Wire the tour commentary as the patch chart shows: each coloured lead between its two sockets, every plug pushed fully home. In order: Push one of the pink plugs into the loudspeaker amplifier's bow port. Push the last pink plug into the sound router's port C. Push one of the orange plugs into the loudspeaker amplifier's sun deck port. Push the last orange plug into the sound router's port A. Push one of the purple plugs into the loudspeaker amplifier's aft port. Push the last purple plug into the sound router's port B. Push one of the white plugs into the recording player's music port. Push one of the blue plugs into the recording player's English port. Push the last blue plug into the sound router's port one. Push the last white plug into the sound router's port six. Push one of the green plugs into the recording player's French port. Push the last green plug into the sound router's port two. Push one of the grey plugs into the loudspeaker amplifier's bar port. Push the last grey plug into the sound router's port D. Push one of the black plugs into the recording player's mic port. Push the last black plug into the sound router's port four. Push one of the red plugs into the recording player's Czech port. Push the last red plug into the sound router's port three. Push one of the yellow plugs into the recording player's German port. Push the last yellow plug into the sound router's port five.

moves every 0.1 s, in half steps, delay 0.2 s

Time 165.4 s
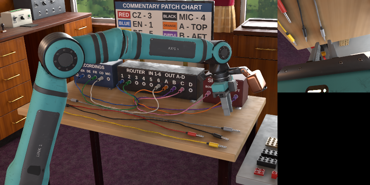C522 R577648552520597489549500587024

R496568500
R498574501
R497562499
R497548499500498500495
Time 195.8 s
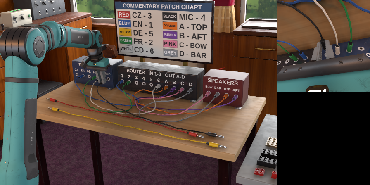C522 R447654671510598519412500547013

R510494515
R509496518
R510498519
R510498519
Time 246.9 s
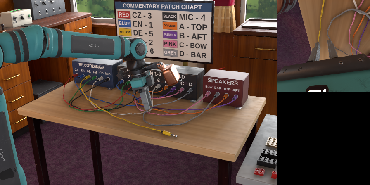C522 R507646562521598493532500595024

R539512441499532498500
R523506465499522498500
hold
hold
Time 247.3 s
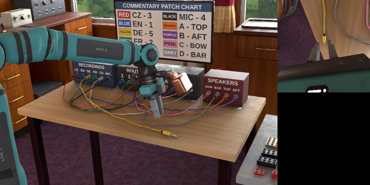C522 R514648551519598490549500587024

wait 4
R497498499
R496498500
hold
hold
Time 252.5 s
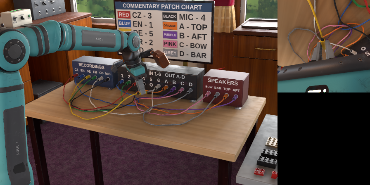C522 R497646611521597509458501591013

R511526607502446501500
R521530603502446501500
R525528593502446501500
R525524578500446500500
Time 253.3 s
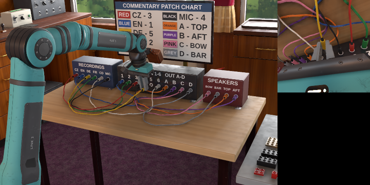C522 R500654639512598518416501555013

hold
R499498498500498500500
hold
hold
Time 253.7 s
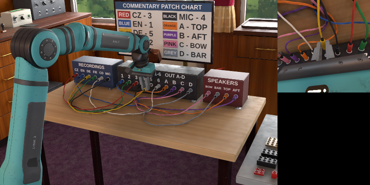C522 R501654642510598520412500547013

hold
hold
R501496497
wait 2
R503496501
R505496504
R506496508
R508496511
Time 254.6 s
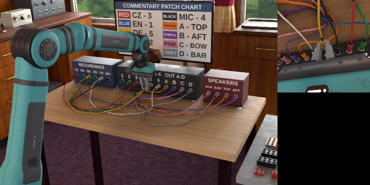C522 R501654641510598519412500547013

R509496513
R510496515
R508498516
R511498517
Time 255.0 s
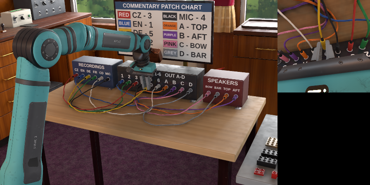C522 R502654643510598519412500547013

R510498519
R511498521
R512498523
R513498520
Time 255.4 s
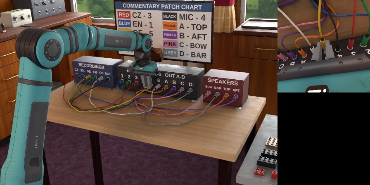C522 R504654646510598519412500547013

R514498522
R514498522
hold
hold
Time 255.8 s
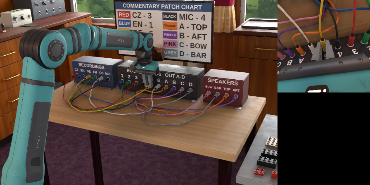C522 R505654648510598519412500547013

hold
hold
R504498503
R502498499504500498511
hold
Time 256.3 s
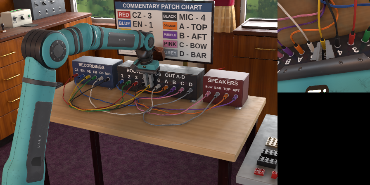C522 R506654650509598518412500547013

hold
hold
R494494494
R491482482
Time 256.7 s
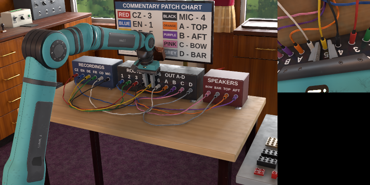C522 R506654650510598519412500547024

R482466466
R468440440
R454422418
R443412401
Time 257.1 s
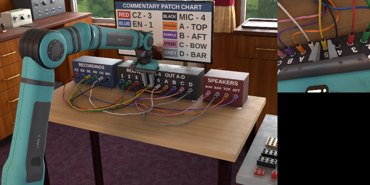C522 R505652647510598520412500547024

R437410393
R432412389
R431416387
R429418386
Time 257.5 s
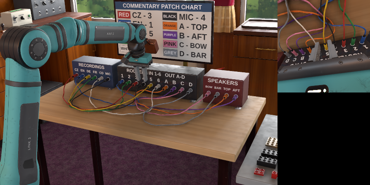C522 R495638631510597520412500547024

R429418386
R429420386
R429420388
R437428398
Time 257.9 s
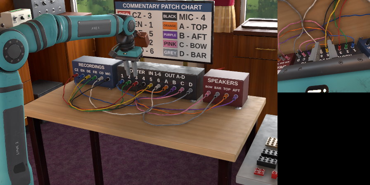C522 R486627617510597520412500547024

R444436412
R457452432
R469464451
R481478472
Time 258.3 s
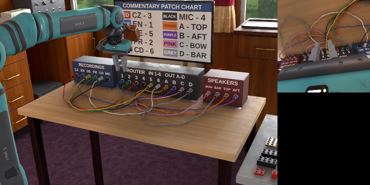C522 R476616600510597520412500547024

R490488485
hold
hold
hold
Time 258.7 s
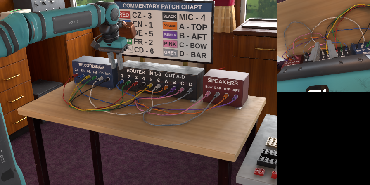C522 R474613597510598520412500547024

hold
hold
hold
hold
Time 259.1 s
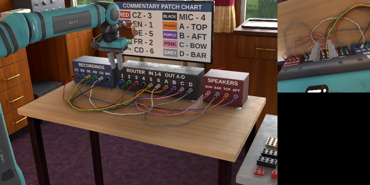C522 R474613597510598520412500547024

hold
hold
hold
hold
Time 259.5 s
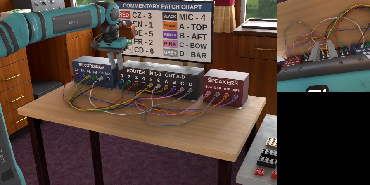C522 R474613597510598520412500547024

done
